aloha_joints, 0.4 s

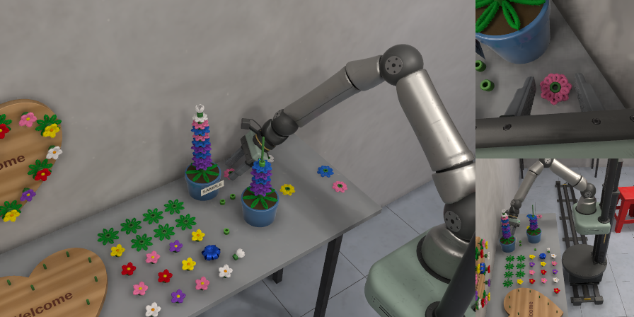R joints 10 49 32 99 51 18 74, 625 273 22, 28 65 -71, 92 -40 0, 51. Torso joints 399. Camera -311 879 1050, 62 -42 -66, -55 -83 1
[0.167, 0.858, 0.563, 1.725, 0.887, 0.310, 1.298, 0.46, 0.399]

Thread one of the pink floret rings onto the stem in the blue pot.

[0.170, 0.869, 0.568, 1.725, 0.889, 0.302, 1.288, 0.38, 0.399]
